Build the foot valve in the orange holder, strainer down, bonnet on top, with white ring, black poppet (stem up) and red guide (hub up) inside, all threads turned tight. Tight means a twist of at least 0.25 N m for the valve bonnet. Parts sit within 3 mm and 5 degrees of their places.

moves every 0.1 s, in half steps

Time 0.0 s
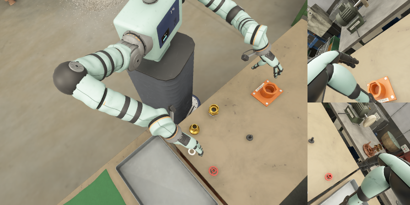C564 R504695291501600500586500448080t513490603i518589604m503590605e427608321 L594708373500600500414500551081t513510603i518411604m503411605e573697452

R499496504 L499496504
B500500497
B500499490
L499498502 B501499479
B502498469
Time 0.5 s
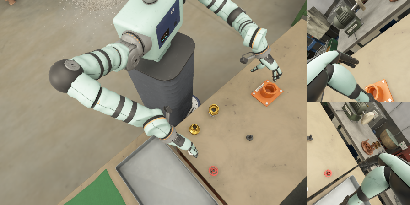C564 R498695289500600500583500444080t513490603i518589604m503590605e423608322 L591708367500600500417500555081t513510603i518411604m503411605e573697448

B502497459
B502497450
B502496443
B503496436
B503496430
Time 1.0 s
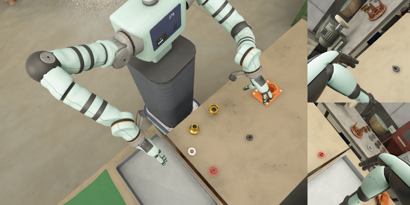C564 R468695285501600500569500428080t513490603i518589604m503590605e403608333 L576708341500600500430500572081t513510603i518411604m503411605e575697426

B503495426
B503494424
B503495422
B503495422
B504495424
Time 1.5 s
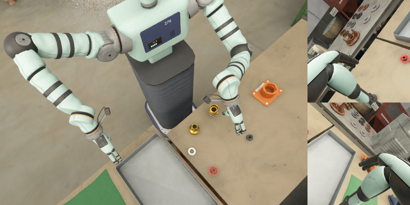C564 R426695290501600500545500411080t513490603i518589604m503590605e379608355 L546708313500600500454500589081t513510603i518411604m503411605e570697394

B504495427
B503495431
B502496436
B502496443
B502497451
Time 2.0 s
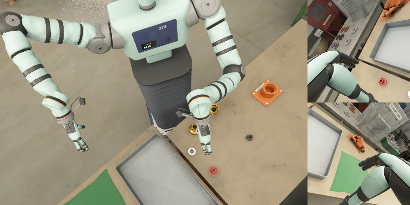C564 R394695304501600500522500403080t513490603i518589604m503590605e363608379 L515708296500600500477500597081t513510603i518411604m503411605e559697369

B502497460
B502498470
B501499480
B500500490
hold
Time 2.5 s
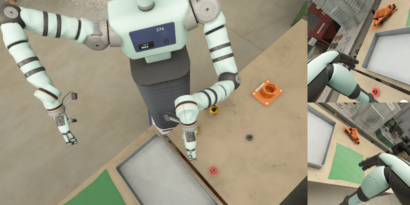C564 R384695310501600500514500401080t513490603i518589604m503590605e359608390 L504708292500600500486500599081t513510603i518411604m503411605e552697359

L503496505
hold
hold
hold
L508502515500504500500t500497501i500503501m500504500
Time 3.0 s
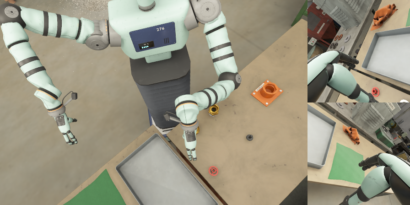C564 R384695310501600500514500401080t513490603i518589604m503590605e359608390 L505708293500600500486500599081t513510603i518411604m503411605e552697359

L518508530500508500500t500491501i500509501m500509500
L530516546500512500500t500488501i500511501m500512500
L539524559500516500500t500495501i500504501m500502500
L547532574500516500500t500482501i500512501m500506500
L552538584502516501500t500498500i500503500m500503500
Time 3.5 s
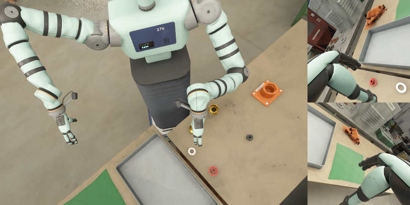C564 R384695310501600500514500401080t513490603i518589604m503590605e359608390 L514715308500600499499501600059t513494606i518425607m503421605e564704371

L554540587502516501500t500488500i500506500m500506500
L553542589502516501500t500507499i500494499m500501500
L553546589502516501500t500498500i500501500m500503500
L554548587502518501500t500506499i500498499m500499500
L554550585502518501500
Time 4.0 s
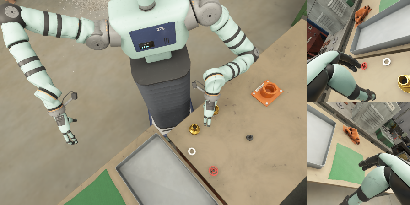C564 R384695310501600500514500401080t513490603i518589604m503590605e359609390 L529728332500600500515500599058t513495605i518425606m504425605e582710399

L552552584500516500500
L551556582500516500500
L546560576502516501500
L538558563502516501500
L528554546500516500500
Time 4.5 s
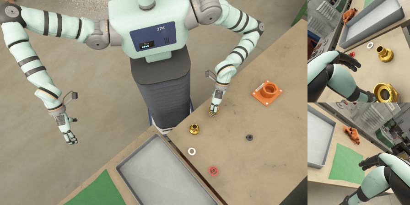C564 R384695311501600500514500401080t513490603i518589604m503590605e359609390 L541744352499600500530500595062t513498605i518424605m504423605e592703431

L517544528500512500500
L509532513500508500500
L503516505
L501504502500502500500
hold
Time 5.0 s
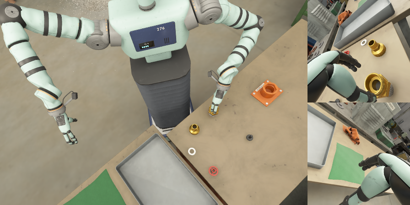C564 R384695311501600500514500401080t513490603i518589604m503590605e359609390 L542750354500600499536501593062t513498605i518424605m504423605e593701437

hold
L500496500
hold
L500506500
L498522499502500499500
L498534501
L498538501
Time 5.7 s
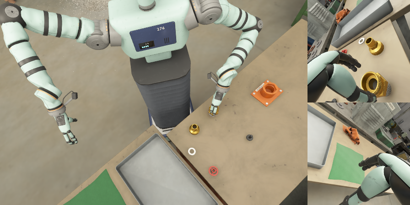C564 R384695311501600500514500401080t513490603i518589604m503590605e359609390 L542755354500600501536499593062t513498605i518424605m504423605e591704436

L499534502
L499528502
L502518501t500494500i500506500m500506500
L500508500t500489500i500511500m500511500
Lt500488500i500512500m500512500
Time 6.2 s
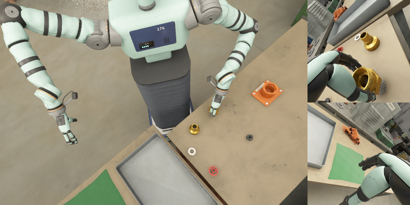C564 R384695311501600500514500401080t513490603i518589604m503590605e359609390 L542762354500600501536499593052t513493605i518429605m504429605e589706437

Lt500489500i500512500m500512500
L501498502t500495500i500504500m500502500
L501498502t502478496i499513498m500506498
Lt503462488i499523494m500511496
Lt504458485i499526492m500514496
Lt504458483i499529490m501517495
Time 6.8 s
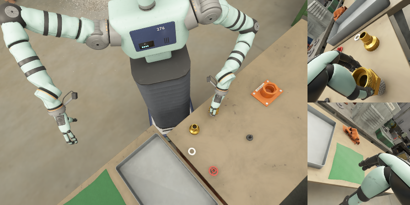C564 R384695311501600500514500401080t513490603i518589604m503590605e359609390 L542762354500600501536499593040t513487605i518435605m503433605e589706437

Lt503461485i499527491
Lt502468490i499522494m501514496
L502496499t501469491i499521495m501513497
Li498520495
hold
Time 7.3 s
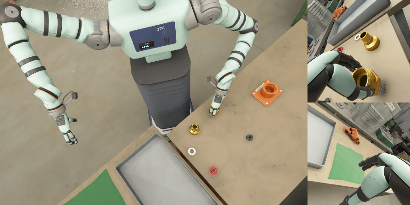C564 R384695311501600500514500401080t513490603i518589604m503590605e359609390 L542762354500600501536499593040t513488605i519435605m503434605e589706437

L499496502
hold
L500494500
L500488500500494500500t503465488i499523493m501515496
L501478502500486500500t503466489i499522494m501514496
L507462504500478500500t504463487i499524493m501516496
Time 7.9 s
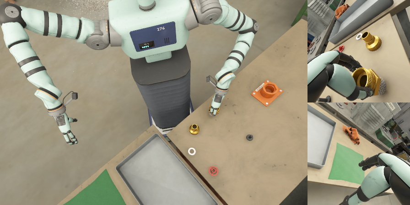C564 R384695310501600500514500401080t513490603i518589604m503590605e359609390 L542761354500600501533499595040t512488605i519436605m503433606e588707438

L517452507500470500500t504459484i498527492m501517495
L538446513498466499500t505458483i498528491m500518495e490498535
L557448519498464499500e498486541
L570458525501464498500e507474542
L576468524501464498500e507470542
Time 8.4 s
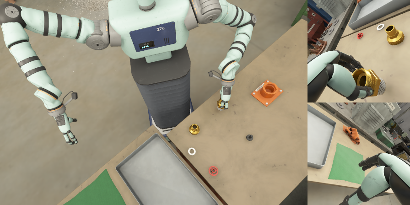C564 R384695311501600500514500401080t513490603i518589604m503590605e359609390 L552749357499600501503499600039t513486604i520437605m502433606e587704447

L578474525501464498500t504460484i497525491m502518494e504472543
L580478526501464498500t504462485i497524492e503474540
L580480526501466498500t504463486m502517494e499476539
L580482526501466498500t504463487i498523493m502517495e496478536
L579486528501464498500t503464487e495480532
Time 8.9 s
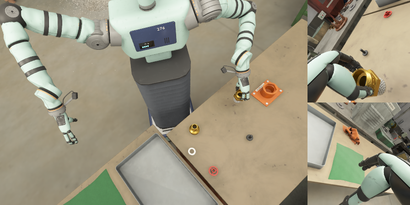C564 R385695311501600500514500401080t513490603i518589604m503590605e359609389 L576743365499600501467499594039t513487604i518437605m503433606e587697458

L579488528501464498500e494486527
L580488526499464498500m501516495e496486522
L580490526501464498500
L580492526501464498500
L582494526501464498500
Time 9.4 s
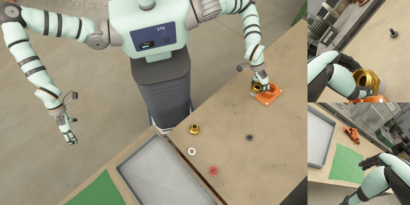C564 R385695311501600500514500401080t513490603i518589604m503590605e359609390 L596742371499600501440499580039t513487604i517437605m502434606e586694464

L582494526501464498500
L578496525501464498500
L569498522501464498500
L557500519501466498500
L540502512501472496500
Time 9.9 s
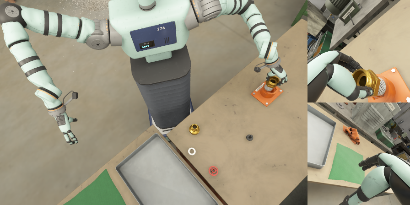C564 R385695311501600500514500401080t513490603i518589604m503590605e359609390 L618742379499600501415499552039t513487604i517437605m502434606e585695464

L525504507501480498500
L511500505501490498500
hold
hold
hold
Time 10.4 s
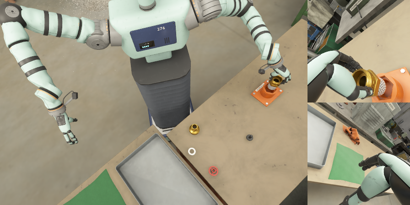C564 R385695311500600500514500401080t513490603i518589604m503590605e359609390 L621744380500600501410500544039t513487604i517437605m502434606e585697463

hold
hold
L498494499t502464487
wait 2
L496504499502498501500
L495516496
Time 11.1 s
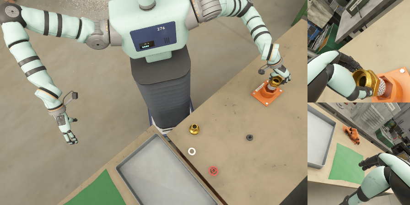C564 R385695311500600500514500401080t513490603i518589604m503590605e359609390 L621745379500600502410499544039t512487604i517437605m502433606e585698462

L497528497502498501500
L497536497
L498534499502500501500
L498528501
L498520499t502463487m502517494
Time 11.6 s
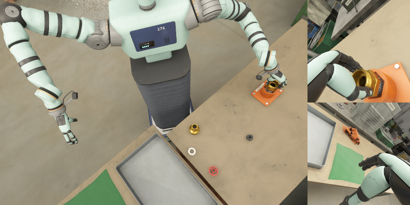C564 R385695311500600500514500401080t513490603i518589604m503590605e359609390 L621755379499600503410498543039t512487604i517437605m502433606e583702460

L498514499
L498508501
L499506502
L499504502
L498504501t502472492i499517495m502513496
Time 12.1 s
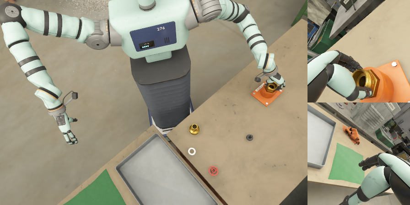C564 R385695311501600500514500401080t513490603i518589604m503590605e359609390 L621759379499600503410498543039t511487604i517437605m502433606e581704459

Lt500490499i500506499m501505499
Lt500501500i500499500m500499500
L499496502t500501500i500499500m500499500
Lt500501500i499499500m500498500
Lt500501500i499498500m500498500
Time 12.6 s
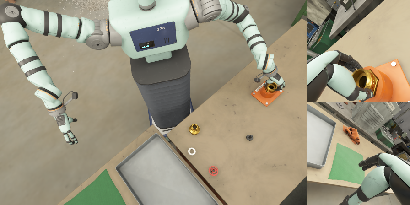C564 R384695311501600500514500401080t513490603i518589604m503590605e359609390 L621759379499600503410498543044t512489605i518434605m502431606e581704459

Lt500506499i500495500m500495500
Lt501509500i500490500m501491500
Lt501506500i500491500m501494500
L500494500t501499500i500499500m501501499
L500482500500502500500i500503500m500505499
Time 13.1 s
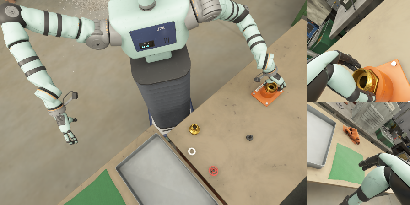C564 R384695311501600500514500401080t513490603i518589604m503590605e359609389 L621759379499600503410498543059t512496604i517425605m503424606e581704459

L498468499500504500500
L491452495500506500500
L479438486498508499500e518476503
L453444468498510499500
L431456452500510500500
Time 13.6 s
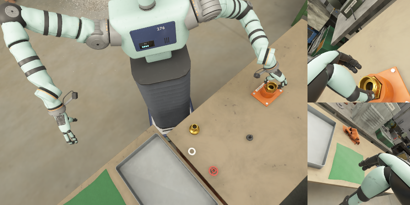C564 R384695311501600500514500401080t513490603i518589604m503590605e359609390 L615746375500600502413499549052t513493604i517428605m503428605e585700460

L419468443499508502500
L416480440499508502500i500501500
L414488439500510500500
L414492439500510500500e491540433
L414496439499510502500e484542428
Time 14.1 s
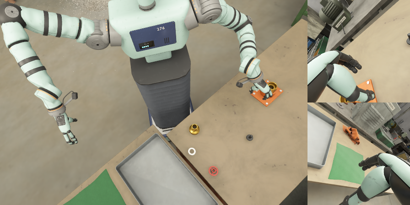C564 R384695311500600500514500401080t513490603i518589604m503590605e359609389 L592742359501600502417499556052t513493604i517429605m503428605e583710444

L414500439499510502500e474544426
L413502441499510502500e466544425
L413504441499508502500e459540426
L413506441499508502500e457534427
L415508442498510501500
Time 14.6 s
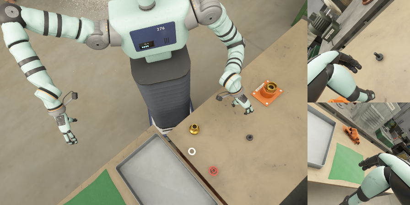C564 R384695311500600500514500401080t513490603i518589604m503590605e359609389 L568743342500600502422499563052t513493604i517429605m503428605e573721423

L415510442498510501500
L415512442500510500500
L415512442500510500500e457510433
L416514444498510501500e463502435
L416518444498510501500e462500439
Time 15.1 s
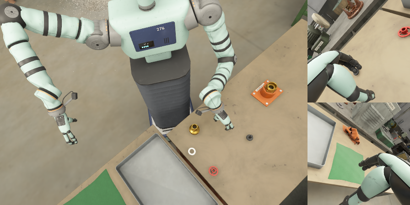C564 R384695310501600500514500401080t513490603i518589604m503590605e359609389 L544747325501600502429499570052t513493604i517429605m503428605e560725404

L416520444498510501500e460496438
L418522445498508501500e460490438
L420526445498508501500e459486440
L420530445497510503500e461482441
L424534446499510504500e463478443
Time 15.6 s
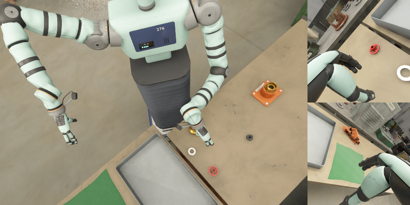C564 R384695310501600500514500401080t513490603i518589604m503590605e359608390 L520755309501600501435500576052t513493604i517429605m503428605e548722387

L438538457499510502500
L453538468498508501500
L472534481497506503500
L488526492497506503500
L498514499
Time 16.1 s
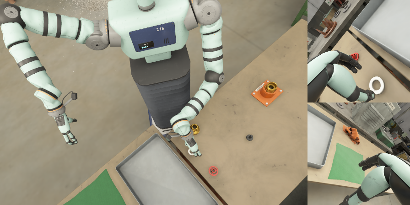C564 R384695310501600500514500401080t513490603i518589604m503590605e359608390 L508765300501600500441500580052t513493604i517429605m503428605e542718378

hold
hold
hold
hold
hold
L503498503
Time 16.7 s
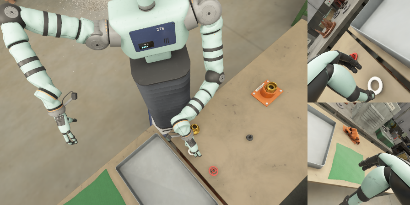C564 R384695310501600500514500401080t513490603i518589604m503590605e359608390 L509766300500600500441500581052t513493604i517429605m503428605e542718378

hold
hold
L501498502
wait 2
L501512504
L499528504
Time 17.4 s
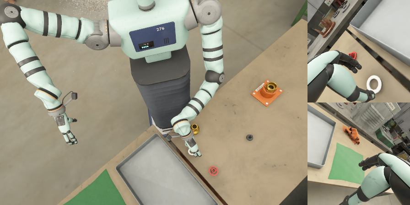C564 R384695310501600500514500401080t513490603i518589604m503590605e359608390 L509768300500600500441500581052t513493604i517429605m503428605e542719379

L497536503502500501500
L499536502
L501530502
L501522502e500496494
L501512502
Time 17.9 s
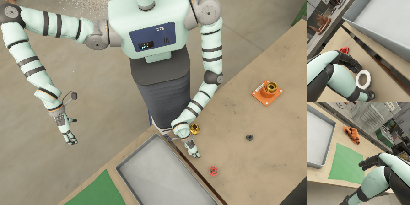C564 R384695310501600500514500401080t513490603i518589604m503590605e359608390 L508777301500600500441500581052t513493604i517429605m503428605e540718378

Lt500497500i500502500m501503500
L501500502t500491500i500508500m501508500
Lt500487500i500512500m500512500
Lt500490500m500510500
L501500502t500497500i500502500m499500500
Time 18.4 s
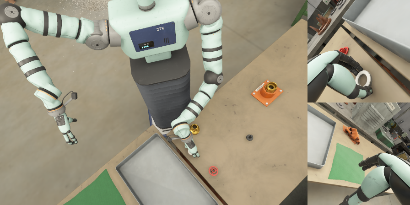C564 R384695311501600500514500401080t513490603i518589604m503590605e359608390 L508777300500600500441500581035t513485605i517436606m503437605e540718377

Lt500497499m500499499
hold
L501498502t500494499i500502499m501504499
L504488501t500495500
L504474501500502500500m500504500
L507456506i500502500
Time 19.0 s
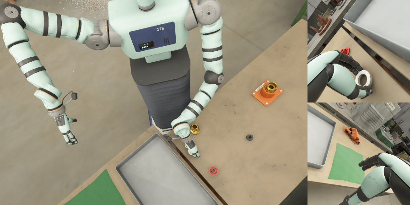C564 R384695310501600500514500401080t513490603i518589604m503590605e359608390 L508775300500600500441500581035t513484604i517437605m504436605e541718378

L513440512500502500500
L533428524500502500500e537508523
L553424539500502500500e551510534
L568434547e557512546
L578446554500502500500
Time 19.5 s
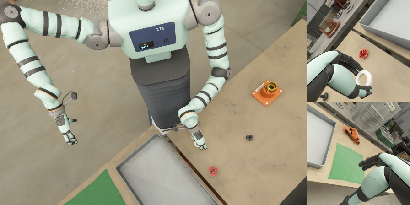C564 R384695310501600500514500401080t513490603i518589604m503590605e359608390 L519757308500600500443500582035t513484605i517436605m503436605e552721386

L585456558
L586464561502502499500
L588472561502502499500e569492564
L590476564e576482566
L590480564500502500500
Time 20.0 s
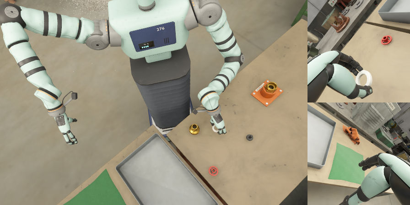C564 R384695310501600500514500401080t513490603i518589604m503590605e359609390 L542748324500600500445500583035t513484605i517436605m503436605e571720404

L590484562
L590488562502502499500
L590490564502502499500
L590492564500502500500e565434584
L588494563500502500500e559424584
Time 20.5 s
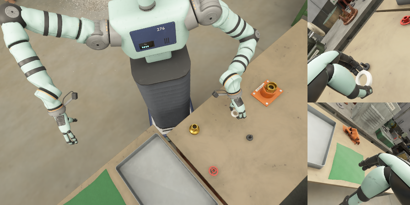C564 R384695311501600500514500401080t513490603i518589604m503590605e359609390 L567745341499600500447500585035t513484605i517436605m503436605e590707427

L588494563
L590496564500502500500
L590500564
L588500561501502498500
L588502561501502498500
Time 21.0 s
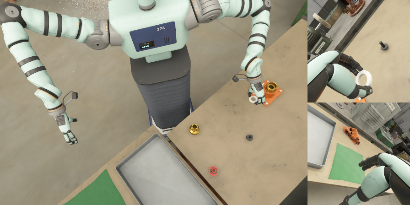C564 R384695311501600500514500401080t513490603i518589604m503590605e359609389 L589745357499600500448500585035t513484605i517436605m503436605e599685449

L588506561500502500500
L588508561500502500500
L584510560
L574512553501502498500
L560514543
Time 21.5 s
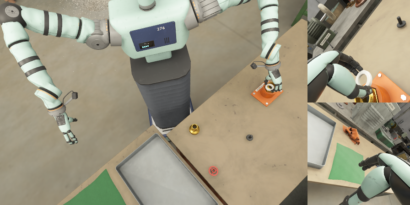C564 R384695311501600500514500401080t513490603i518589604m503590605e359609389 L613748374499600500450500587035t513484605i517436605m503436605e599668460

L542514529
L526512518500500500500
L512506510
L503500503
hold
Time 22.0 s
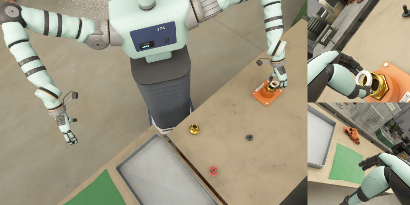C564 R385695311501600500514500401080t513490603i518589604m503590605e359609389 L622751380499600500451500587035t513484605i517436605m503436605e599666460

hold
hold
hold
L498498499
L497498497
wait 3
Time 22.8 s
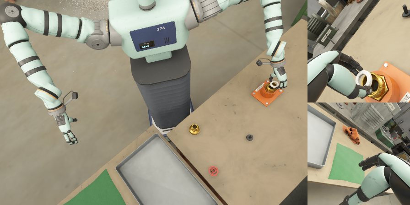C564 R384695311501600500514500401080t513490603i518589604m503590605e359609389 L621751379500600500451500587035t513484605i517436605m503436605e599666460

L498502501502500499500
L495506503505500497500
L497510503506500495500
L498512501
L498510501502500499500
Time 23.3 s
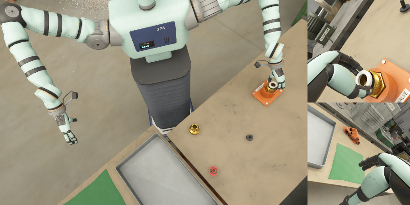C564 R384695311501600500514500401080t513490603i518589604m503590605e359609389 L621754380502600504451498587035t513484605i517436605m503436605e599669460

L498504499t499496499i500501500
L500502500t500499500m500501500
Lt500501500i500499500m500499500
Lt500501500m500498500
Lt500502500i500497500m500498500
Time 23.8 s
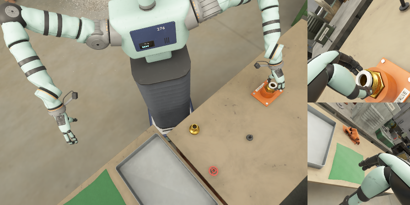C564 R384695311501600500514500401080t513490603i518589604m503590605e359609389 L621755380502600504451497587038t513485605i517435605m503435605e599670459

Lt500503500i500497500m500497500
Lt500506500i500495500m500496500
hold
Lt500503500i500498500
L498494499
